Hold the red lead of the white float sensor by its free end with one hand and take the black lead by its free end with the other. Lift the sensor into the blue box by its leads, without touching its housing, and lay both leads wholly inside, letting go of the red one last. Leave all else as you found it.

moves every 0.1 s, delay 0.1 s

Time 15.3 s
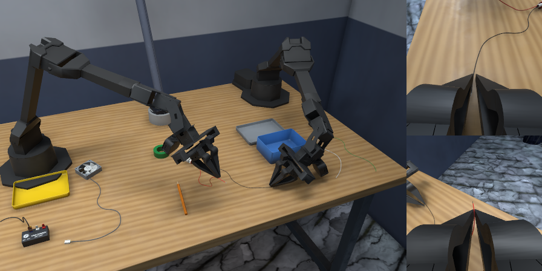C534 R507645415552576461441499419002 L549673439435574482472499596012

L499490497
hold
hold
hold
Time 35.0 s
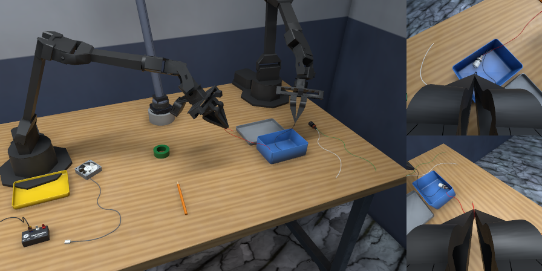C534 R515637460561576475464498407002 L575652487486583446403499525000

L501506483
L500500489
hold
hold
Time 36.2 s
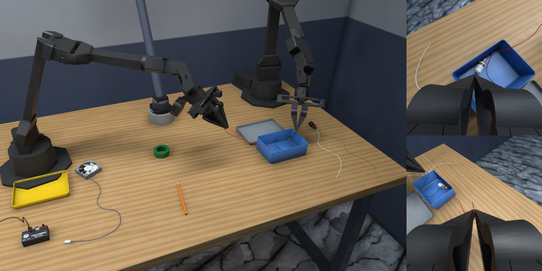C534 R515637460561576475464498407002 L575655484486584448403499525000

hold
hold
L500496495
L498500496499501499500
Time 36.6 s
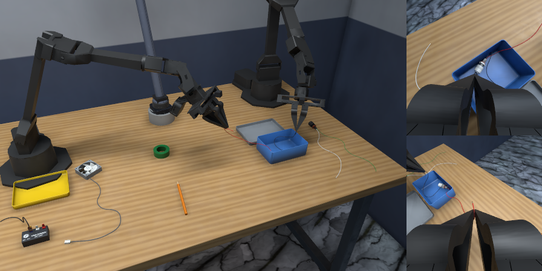C534 R515637460561576475464498407002 L575655484486584448403499525000

L495506497500502499500
L491516497501503499500
L487525498502504498500
L485529500503504499500
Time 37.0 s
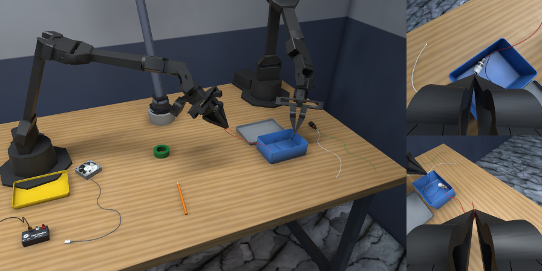C534 R515637460561576475464498407002 L573659483485585449404500527000

L486527501503504499500
L489521501
L493514500501502499500
L495508500
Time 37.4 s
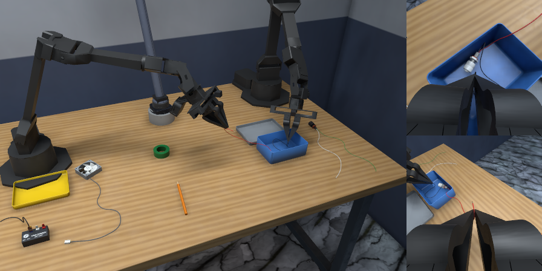C534 R515637460561576475464498407002 L570666484484587452405500531000

hold
hold
hold
hold
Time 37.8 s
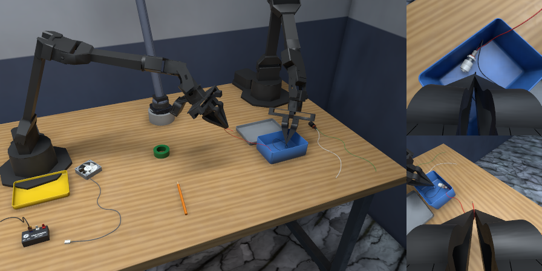C534 R515637460561576475464498407002 L569667484485587453405500531000

hold
L500499499499500500513
hold
hold
hold
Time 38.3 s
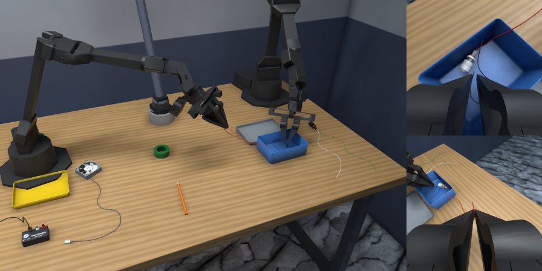C534 R515637460561576475464498407002 L569667484484587452405500531013

L500498500
L500492499
L500482499
R502473500500499495500 L500464501
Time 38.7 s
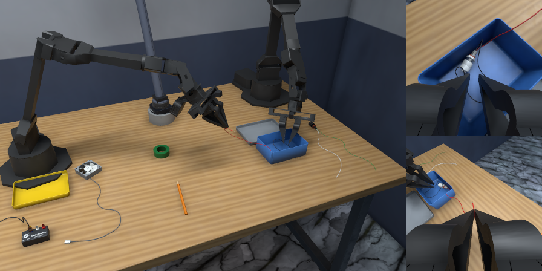C534 R515637460561576475464498407002 L569668484485587453405500531013

R506470502500498495500 L501442502497500500505
R515464507500496494500 L505428512495499500500
R526460512500493494500 L510426526493498500513
R537462517500490495500 L515433542492495500500
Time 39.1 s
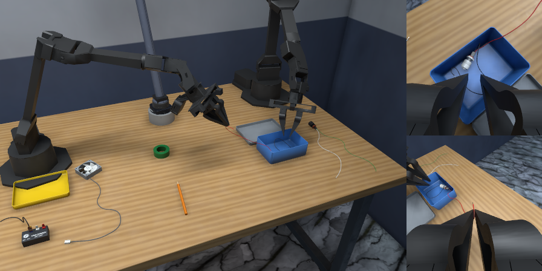C534 R517632460563574477467499406002 L569656488484588455405498530022

R544467522500489496500 L517444556491493500514
R547466527501488496500 L518457564491491500500
R547465531500488495500 L518467567491490501512
R543466535500488491500 L516475561492491501500
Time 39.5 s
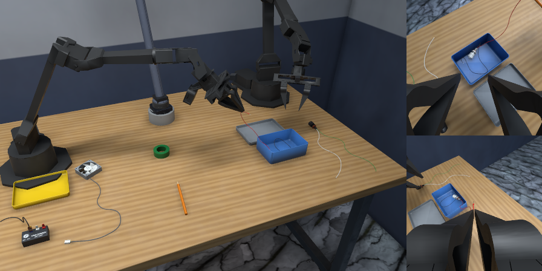C534 R530624467567572484478499402002 L574640504487584448403499524045

R539470537499488486500 L513481552492492501504
R536477537499488482500 L509486538494493500500
R534484536499489480500 L506490526495495500500
R534498531499490480500
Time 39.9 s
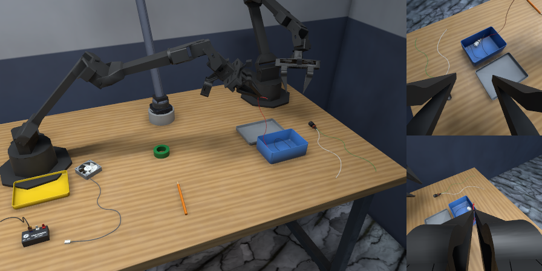C534 R542618477576564493491499400002 L578635519491581442401500515053

R533510526500492482500 L501495507
R529519517500493486500
R523524510500495491500
R516518505500497493500
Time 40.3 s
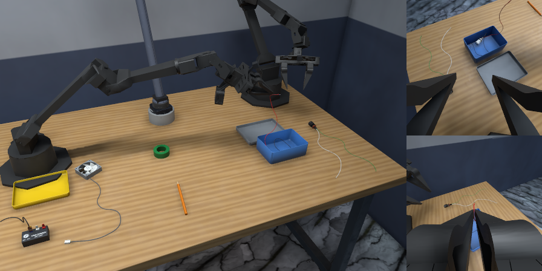C534 R552625484586551499499500400002 L579635522491580440401500514053

R511507501
R507497500
hold
R502489498500500497500
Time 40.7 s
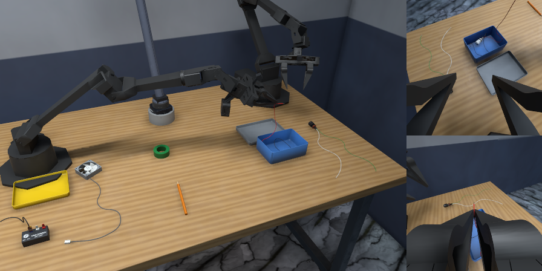C534 R555632486587549501501500400002 L579635522491580440401500514053

hold
hold
hold
hold
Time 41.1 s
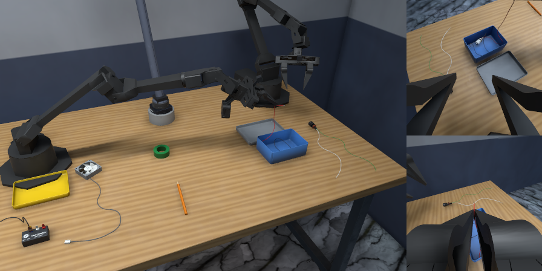C534 R555632485587549501501500400002 L579635522491580440401500514053

hold
hold
hold
hold
